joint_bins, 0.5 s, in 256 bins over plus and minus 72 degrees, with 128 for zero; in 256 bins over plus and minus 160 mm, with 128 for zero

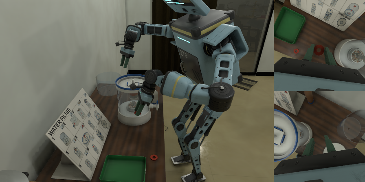R joints 112 51 -90 119 74 -77 -130, 496 -193 300, 34 11 -93, 35 -94 1, 35. L joints 74 54 -60 115 -127 80 46, 518 265 204, 41 -6 -91, -14 -99 0, 34. Torso joints 451. Base. Camera 720 1090 761, -21 -86 -46, -97 25 -3

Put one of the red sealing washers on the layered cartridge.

119 153 126 126 116 138 128 88 148 115 131 133 146 146 122 73 128 128 128 128
